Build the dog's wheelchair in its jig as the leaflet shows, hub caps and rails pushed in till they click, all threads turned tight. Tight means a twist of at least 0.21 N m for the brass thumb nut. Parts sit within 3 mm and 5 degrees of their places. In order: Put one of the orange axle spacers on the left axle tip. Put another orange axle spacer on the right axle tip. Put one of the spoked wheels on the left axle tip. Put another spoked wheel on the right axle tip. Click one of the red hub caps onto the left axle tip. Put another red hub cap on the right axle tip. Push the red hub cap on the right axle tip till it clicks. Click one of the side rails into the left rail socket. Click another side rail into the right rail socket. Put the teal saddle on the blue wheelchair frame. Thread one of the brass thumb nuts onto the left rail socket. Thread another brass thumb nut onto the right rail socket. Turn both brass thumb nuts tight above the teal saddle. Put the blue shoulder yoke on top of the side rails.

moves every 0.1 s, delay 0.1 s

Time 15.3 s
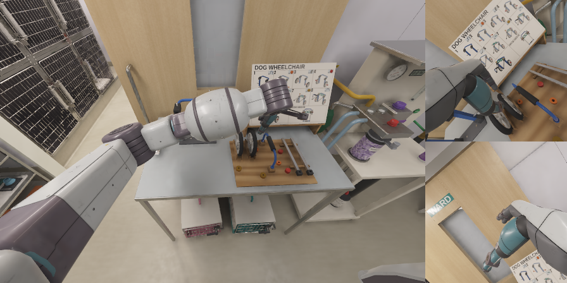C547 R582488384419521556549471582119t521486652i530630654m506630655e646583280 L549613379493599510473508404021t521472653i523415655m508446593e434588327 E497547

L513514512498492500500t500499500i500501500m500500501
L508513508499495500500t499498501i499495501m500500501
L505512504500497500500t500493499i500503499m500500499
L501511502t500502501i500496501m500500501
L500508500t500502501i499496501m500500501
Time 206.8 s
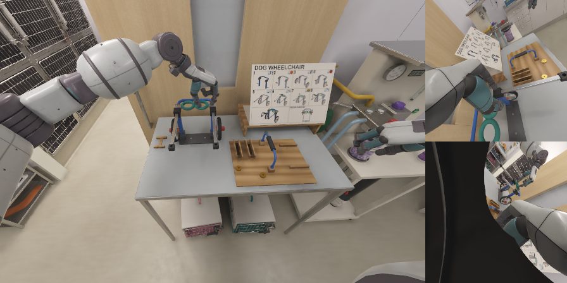C547 R627598331510594533404500529033t521531653i534584655m509584654e647611222 L492596392501600501408502461021t521471654i522414655m509446592e379560317 E497547

L550512464499482498500e513502508
L550512464499482498500
L550511464499482498500
L550512464499482498500
L550513465499482498500
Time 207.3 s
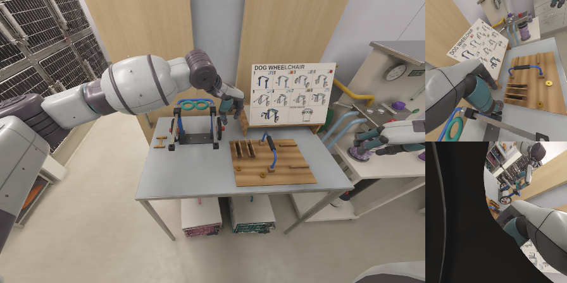C547 R627597331510594533404500529033t521531653i534584655m509584654e647611222 L516602375503600500423503436021t521471654i522414655m509446592e387562321 E497547

L549514465499481498500
L547519465499481499500
L544525466499480499500e549521512
L536537469499480499500
L527547473499481499500
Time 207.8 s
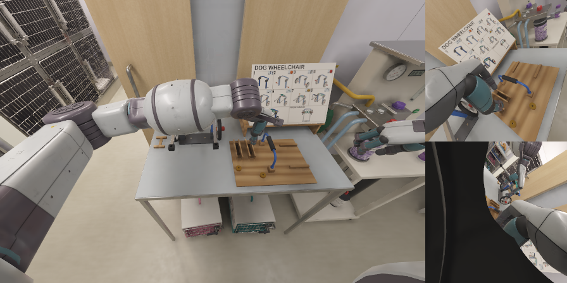C547 R627597331510594533404500529033t521531653i534584655m509584654e647611222 L541611357506600500449503414021t521471654i522414655m509446592e410572328 E497547

L518554478499482499500e531539493
L511556483499484499500e524538490
L507552487500486499500e517534488
L504547489500489500500e513531489
L503534493500493500500e509521491
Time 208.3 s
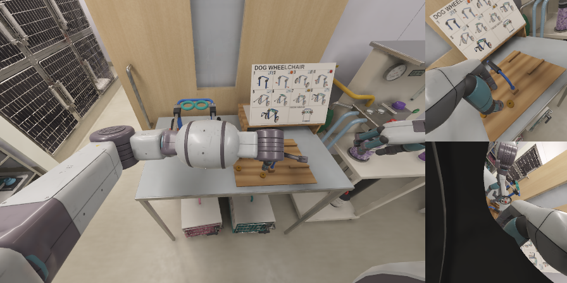C547 R627598331510594533404500529033t521531653i534584655m509584654e647611222 L550638346509600500478502402021t521471654i522414655m509446592e425591325 E497547

L502525496e504514494
L501514500
L500507500500500500500
L500501500
hold
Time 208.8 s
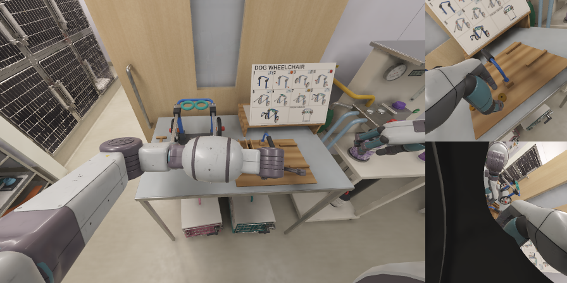C547 R627597331510594533404500529033t521531653i534584655m509584654e647611222 L551649344509600500485502401021t521471654i522414655m509446592e427598322 E497547

hold
hold
Rt500499501i500502501m500499500
Rt500490503i498514503m499491495
Rt500474502i496529502m498474473
Rt500463499i492536498m499473454
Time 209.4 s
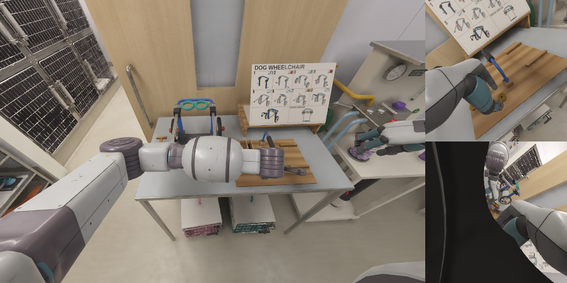C547 R627597331510594533404500529040t521525655i533593657m508578650e647611222 L552649344509600500485502401021t521471654i522414655m509446592e427598322 E497547

Rt500466496i493530495m499485452
Ri494517496m501495472
Ri495507498m501499486
Rm501499493
hold
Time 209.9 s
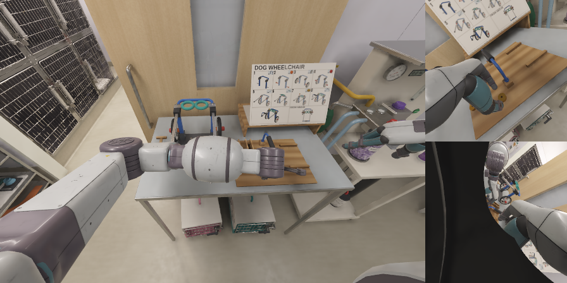C547 R627597331510594533404500529085t521487652i523630653m508554596e647611222 L552649344509600500485502401021t521471654i522414655m509446592e427598322 E497547

hold
Rt500508502i500498501 L502506500
Rt500511502i500495502 L504513500
Rt500513502i500492502 L504516500
Rt500512500i500491501 L502514500
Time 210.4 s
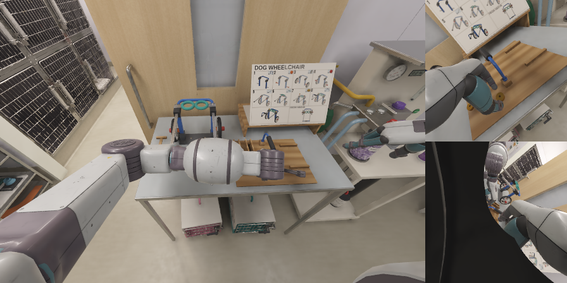C547 R627597331510594533404500529075t521495653i522626654m508554593e647611222 L553652344509600500484502401021t521471654i522414655m509446592e428599321 E497547

Rt500510500i500491500 L501512500
Rt500509499i500495498 L501510500e500501499
Rt500509500 Le500499500
Rt500510500i499496499
Rt500511500i499493500
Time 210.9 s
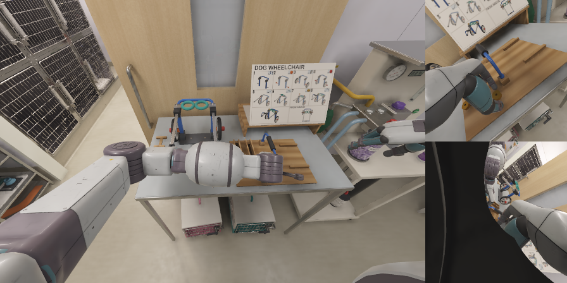C547 R627597332510594533404500529052t521511653i522612654m508554593e647611222 L553656345509600500484502401021t521471654i522414655m509446592e429601321 E497547

Rt500510500i500490500
Rt500509500i500489500
Rt500508500i500490500 Lt501500499
Rt500508500i500490500
Rt500501500i501489500 Lt502500500
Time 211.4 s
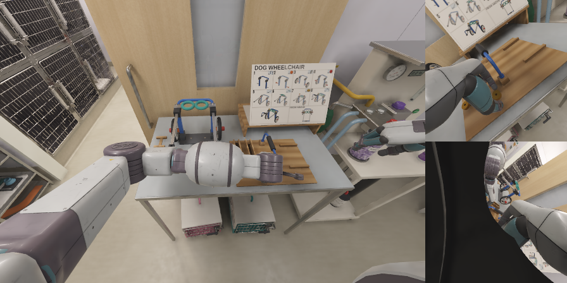C547 R627597331510594533404500529030t521525653i521597655m508554593e647611222 L553657344509600500484501401021t521471653i522414655m509446592e429601321 E497547

Rt500502500i501495500
Rt500502500i500495500
Rt501505499i501495499
Rt502518496i503482496m500500497
Rt501500500i500499500m500500501 Lt501499500i500501500
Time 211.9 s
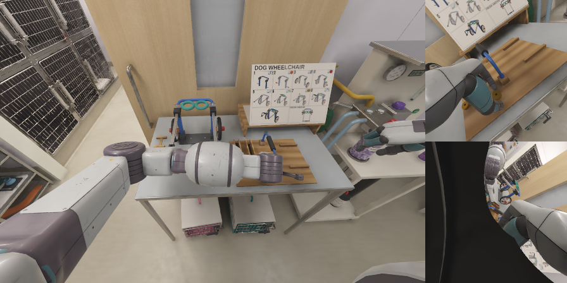C547 R627597331510594533404500529020t522530653i523586654m509554593e647611222 L553656344509600500484501401021t521471653i522414655m509446592e429601321 E497547

Rt500508499i500493499m500500499 L500501500t501495500i501505500
Rt499491502i498508502m500500502 Lt500492500i501508500
Lt500489500i501510500
L500501501t501495499i500503499
Lt501495498i500503498m500500497
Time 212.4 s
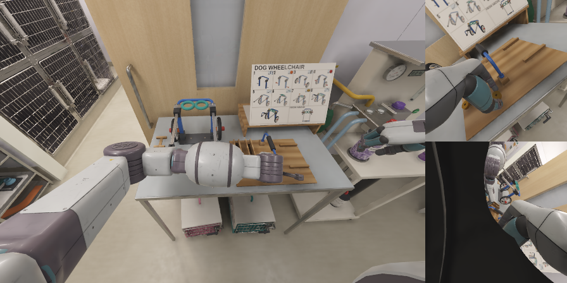C547 R627597331510594533404500529020t522530653i522586655m509554593e647611222 L553656344509600500484501401011t521466654i523422655m509446592e429601321 E497547

Ri500501500 Lt501493498i501505498m500501496
hold
R499501500 Lt501493499i501506499m500500496
R493503501499501501500 Lt501492499m500500496
R486507503498503501500 L500499500i501506499m500500496
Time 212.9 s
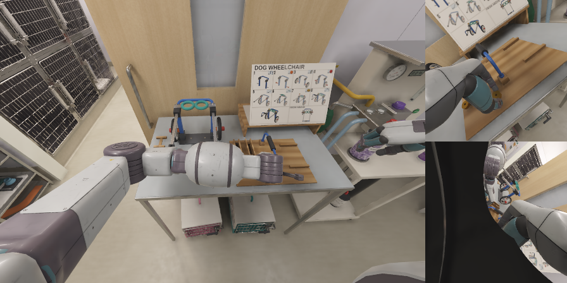C547 R626598332510594532404500530021t521529653i523587655m509554593e646612222 L553656344509600500484502401010t521464653i524422654m509446586e429601321 E497547

R476511506497505502500 L499493500t501492498i501507498m500500496
R466515507497506503500 L499484501i501508498m500500496
R456520509496507503500 L498473500t500492498i501509498m500500496e498488507
R449524510495508504500 L497464498e498483509
R446525511495509504500 L495454497i501508498m500499498e498479510
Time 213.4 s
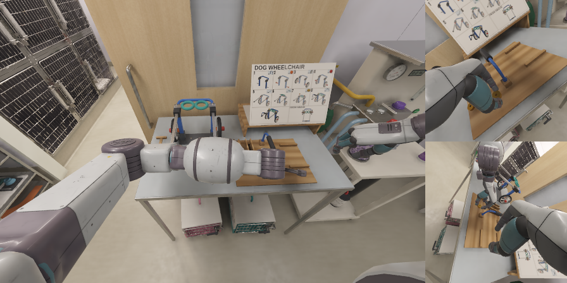C547 R610605335509596525408499539021t521529653i523587655m509554593e645614223 L552648344509600501485502401009t521464653i524422654m509446581e428598322 E497547

R444525512495509505500e488514513 L492446499e496476511
R444525512495509505500e486516516 L480447506e484474509
R444526511495510505500e483519518 L466454516500499500500t502492498m500499499e470474506
R443526511495510505500e480520520 L455462525e458475501
R442526512495509505500e476522522 L451468529e453477497
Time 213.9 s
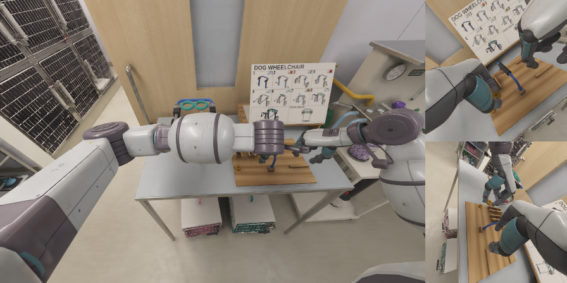C547 R581619340505599514416497555021t521529653i523587655m509554593e639620231 L542623348509600501485503401010t521464653i524422654m509445579e421586326 E497547

R443526512495509505500e472524523 L450470531e452478493
R444526512495510505500e468526523 L450471531500499500500e454478491
R444526512495510505500e464527522 L451471530e455479489
R444525511495509504500e460527521 L451470530e457478487
R445525510495509504500e458526518 L450470530e459479486
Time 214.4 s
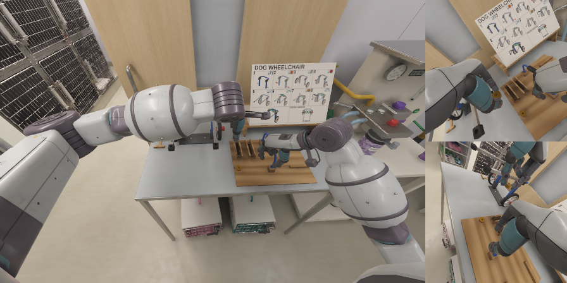C547 R551632346498600503427497569021t521529653i523587655m509554593e624632243 L516607363509600502486503401010t521464653i524422654m509444579e397575323 E497547

R448526510495509504500e458525514 L450471530500499500500e462480484
R457526508496508504500 L450472530e464481484
R468524506497506503500 L451470530501499500500e467480483
R482521504 L451471530e469482483
R492516504 L452472530e472483483
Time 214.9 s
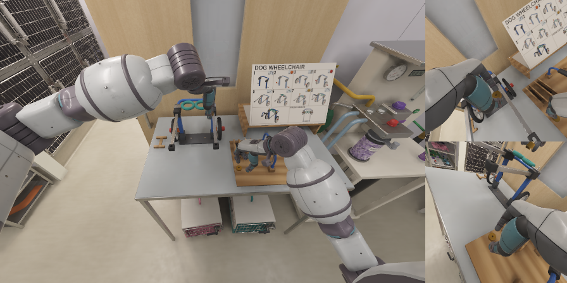C547 R529646350492600495437499578021t521529653i523587655m509554593e604645249 L487590381509600502487504401010t521464653i524422654m509444579e374562313 E497547

R498510502 L450480532e474487482
R500503501 L448489534501499500500e476492482
L448503535e479499482
L451513534
L459517530
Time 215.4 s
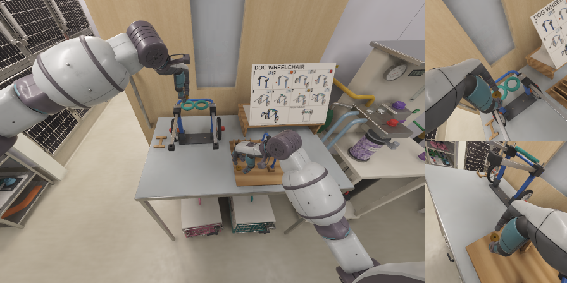C547 R528648351492600496437499578021t521529653i523587655m509554593e603645248 L463586396509600503488504401010t521464653i524422654m509444579e364559305 E497547

L469519524
L482518514
L492515506
L498510501
hold
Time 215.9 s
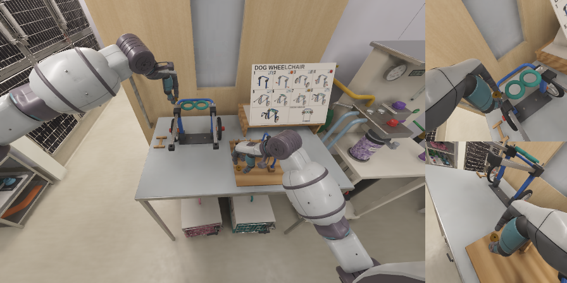C547 R528648351492600496437498578021t521529653i523587655m509554593e603645248 L451595405509600503488504401010t521464653i524422654m509444579e360562300 E497547

hold
hold
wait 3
L501502501
L502504501
L503506501
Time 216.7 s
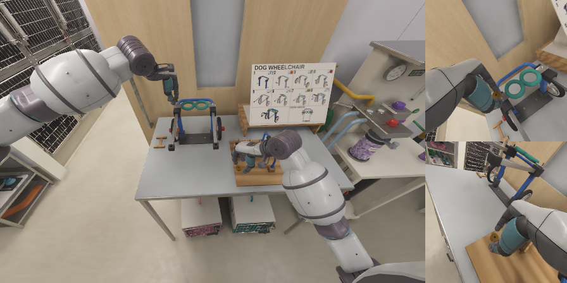C547 R528648351492600496437498578021t521529653i523587655m509554593e603645248 L451595405509600503488504401010t521464653i524422654m509444579e360563300 E497547

L503505501501500500500
hold
R500500500
hold
hold
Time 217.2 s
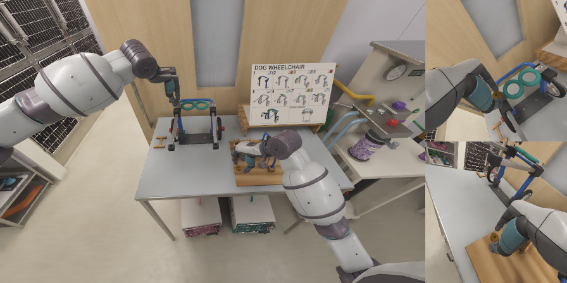C547 R528648351492600496437498578021t521529653i523587655m509554593e603645248 L452597405509600504488505401010t521464653i524422654m509444579e360564301 E497547

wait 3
L500501500
L500502499
L500503499
L500503500
L500503501
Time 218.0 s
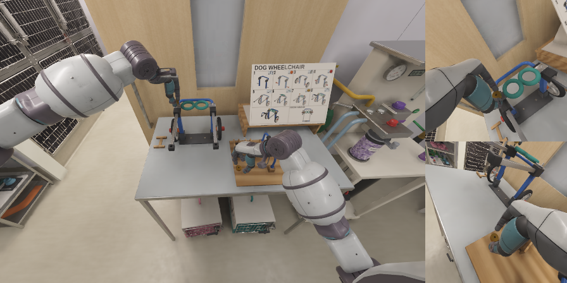C547 R528648351492600496437498578021t521529653i523587655m509554593e603645248 L452598405509600504488505401010t521464653i524422654m509444579e360565300 E497547

L500504500
L500504500
L500504500
L500500500
hold
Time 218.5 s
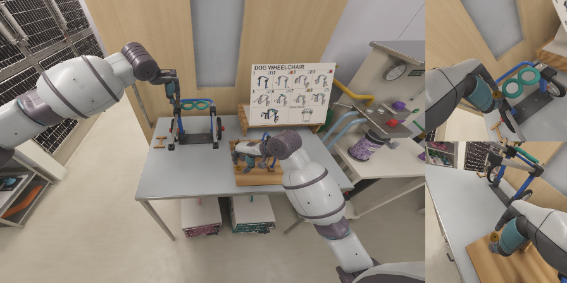C547 R528648351492600496437499578021t521529653i523587655m509554593e603645248 L452599405509600504488505401010t521464653i524422654m509444579e360565301 E497547

hold
hold
Lt500492499i501508498
hold
L500500500
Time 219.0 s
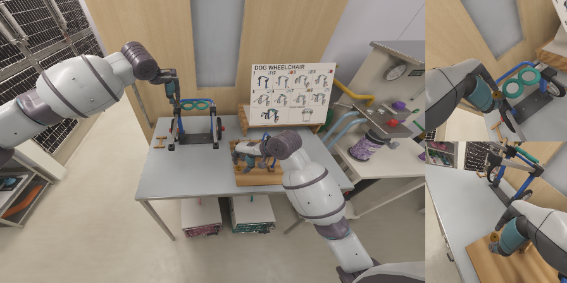C547 R528648351492600496437498578021t521529653i523587655m509554593e603645248 L452599405509600504488505401010t521464653i524422654m509444579e360565300 E497547

L500498500
L499497501
L499498501499500500500
L499500501
L500501501
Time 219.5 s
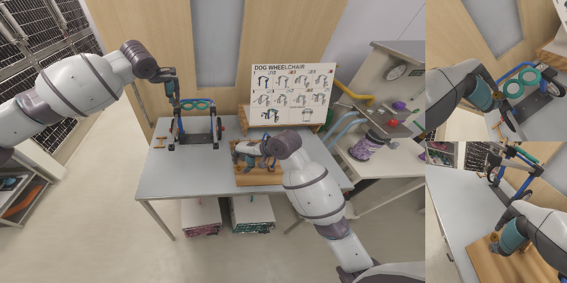C547 R528648351492600496437498578021t521529653i523587655m509554593e603645248 L452598405509600503488504401010t520464653i523422654m509444579e360565300 E497547

L500502501
L500503500
L500504500
L500505500
L500504500
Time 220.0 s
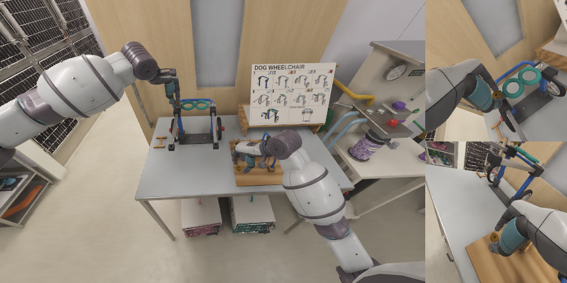C547 R528648351492600496437498578021t521529653i523587655m509554593e603645248 L452599405509600503488504401010t520464653i523422654m509444579e361565301 E497547

hold
hold
hold
R499505503 Lt501496499i501505499
R499510506 Lt500499500i500501500
R499513507 Lt500501500i500499500
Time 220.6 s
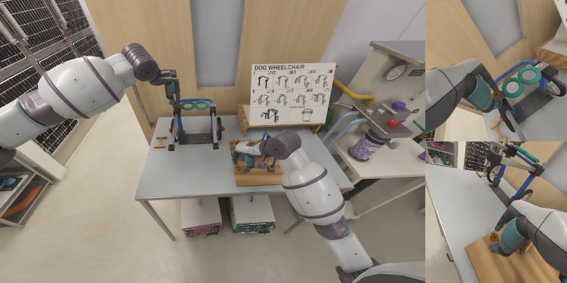C547 R528649352492600496437499578021t521529653i523587655m509554593e603645248 L452600405509600503488504401010t520464653i524422655m509444579e361566301 E497547

R499512506 Lt500501500
R499511503 Lt500501500i500499500
R500509501 Lt500501500
Lt500505500i499496500
R500501500 Lt501508500i499492500m500501506
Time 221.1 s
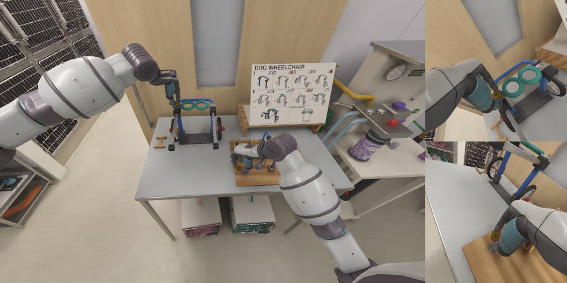C547 R527655354492600496437499578021t521529653i523587655m509554593e602646247 L452600405509600503488504401014t520467653i523419655m509444579e361566300 E497547

Lt501509500i499490500m500500507
Li499493500m500500507
Lm499500507
R500501500 Lm499501506
R500503500 Li500499500m500500503
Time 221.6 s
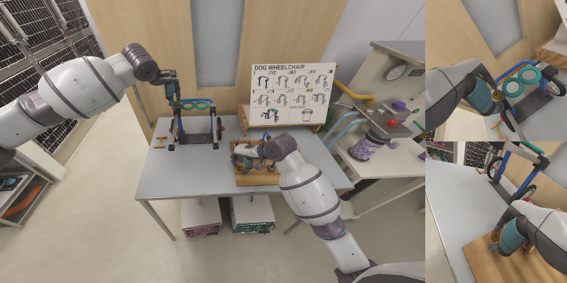C547 R527655354492600496437498578021t521529653i523587655m509554593e602646247 L452600405509600503488504401027t521475653i522409655m509445589e361566300 E497547

R500504500 Lm500500503
R500500500
hold
hold
hold
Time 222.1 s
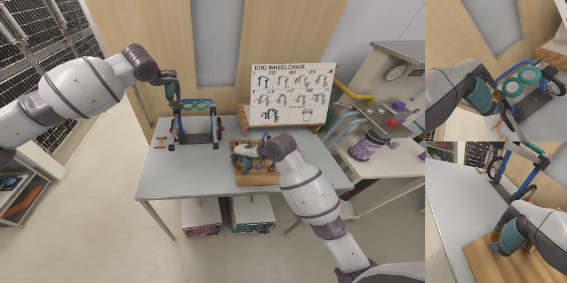C547 R527655354493600496437499578021t522529653i523587655m509554593e602646247 L452600405509600503488504401028t521476653i522408655m508446592e361566300 E497547

hold
hold
Rt500504500i500498500 L496500499500500498500
R500500501t500507500i501494500 L492501497499500497500
Rt500510500i501491500 L489501496499500496500
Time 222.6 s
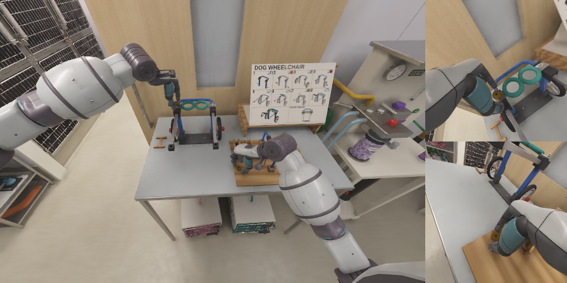C547 R527655354492600496437499578020t522530653i523586655m509554593e602646247 L451600405510599503488504401028t521476653i522408655m508446592e360566300 E497547

Rt500502500i500499500 L489501496499500496500
Rt500505499i500496499m500500498 L488500496499500496500
Rt501508498i501493498m500499496 L489500496499500495500
Rt500510498i501491498 L490501497500500495500
Rm500500496 L491502497499500496500
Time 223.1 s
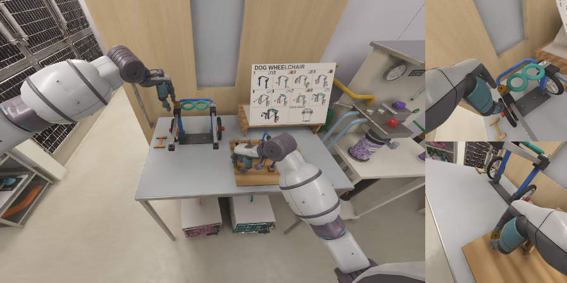C547 R527655354492600496437498578009t522537653i523579654m509554590e602646248 L445600403519598502489504401028t521476653i522408655m508446592e354567293 E497547

Ri501492498m500500496
R500499500t501508498m500500496 L498499500
R501493498m500500496
R501485497 L500500500
R501475497t502508498m500500496
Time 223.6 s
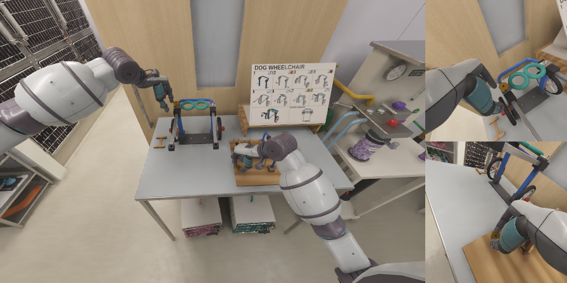C547 R528653353492600496437498578009t521538653i523580654m509554584e602646248 L444601402520598501489503401028t521476653i522408655m508446592e353567292 E497547

R500466499500501500500
R498455505500502500500m500500496
R495448513500503500500e491492539
R489448525500504500500m500501498
R482452535500504500500
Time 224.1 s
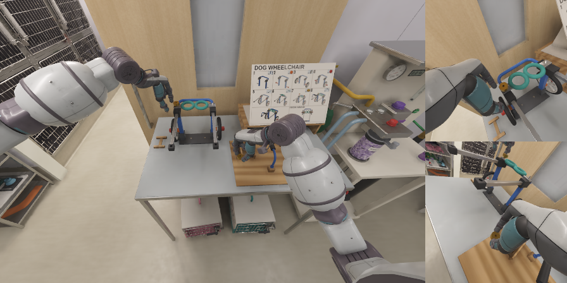C547 R526632356492600497440498580009t522538653i523580654m509554579e602643259 L444600402520598501489503401028t521476653i522408655m508446592e353567292 E497547

R478456540500504500500
R476458542501504500500
R476459542501504500500
R476458542501504500500
R476458542502504500500e469473549
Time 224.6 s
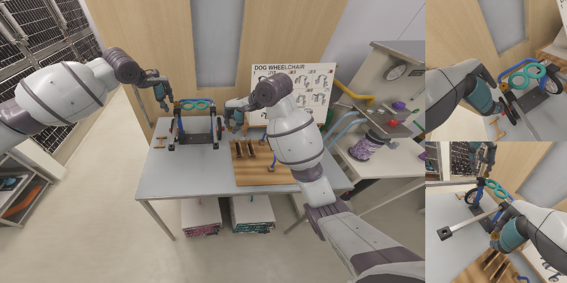C547 R515609377492600497446498584009t522538653i523580654m509555579e589633289 L444601402520598501489503401028t521476653i522408655m508446592e353567292 E497547

R476460543502504500500
R474464543501503500500
R474469543502503500500
R475483539502503500500
R478498533502503501500
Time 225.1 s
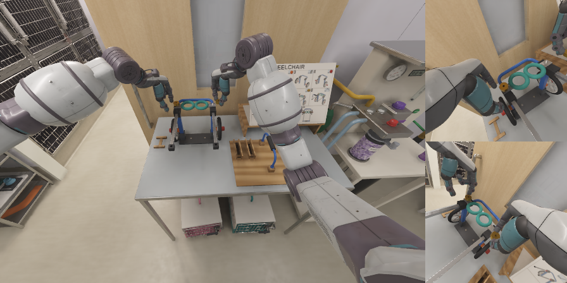C547 R502590400492600499451497587009t522538653i523580654m509555579e573617313 L444601402520598501489503401028t521476653i522408655m508446592e353567292 E497547

R485509521
R493513510501501500500
R498510503
R500504500
hold
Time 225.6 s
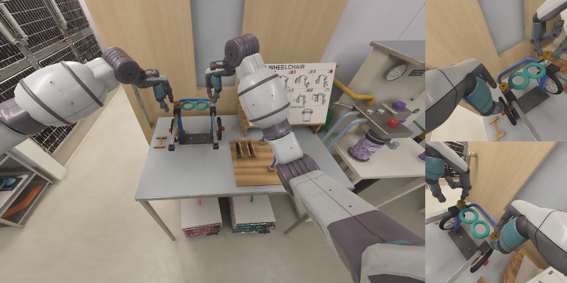C547 R496593408492600500453496588009t522538653i523580654m509555579e567614317 L444601402520598501489503401028t521476653i522408655m508446592e353567292 E497547

hold
hold
hold
hold
R500501500
R500504500
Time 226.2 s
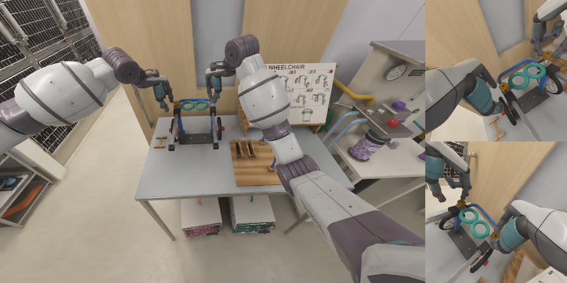C547 R496593407492600500453496588009t522538653i523580654m509555579e567614317 L444601402520598501489503401028t521476653i522408655m508446592e353567292 E497547

R501505499501500501500
R501506499
R501505500
R500504500
R500504500
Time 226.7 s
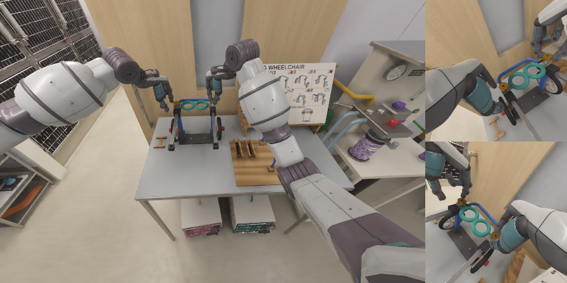C547 R496596407491600501453494588009t522538653i523580654m509555579e568616315 L444601402520598501489503401028t521476653i522408655m508446592e353567292 E497547

R500504500
R500503500
R500502500
R500503500
R500505500
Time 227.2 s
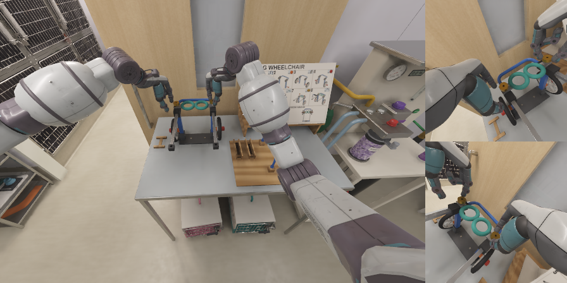C547 R496598407491600501453495588009t522538653i523580654m509555579e568617314 L444601402520598501489503401028t521476653i522408655m508446592e353567292 E497547

R500504500
hold
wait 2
Rt501504499i501496499 L502500491
Rt501500500i500499500 L506501484
Rt500499500i500501500 L510500490
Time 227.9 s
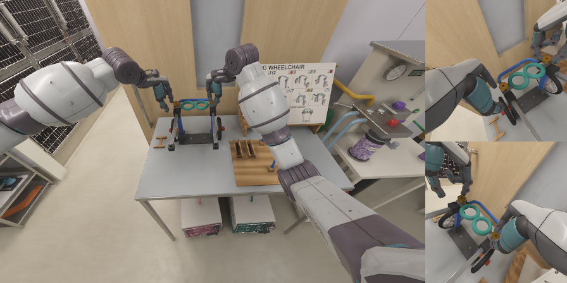C547 R496599407491600501453495588009t521538653i523580654m509555579e568617314 L444601401520598501489503401028t521476653i522408655m508446592e353567291 E497547

L513500501
Rt500499500i500501500 L517500505
R501501501t500499500i500501500 L522500503500501500500i500502500e510499511
R503501501499500502500t500495500i499505500m500500501 L522500500i501506500e509499510
R505500500498500503500t500490500i499509500m500499507 L518499500i501509499
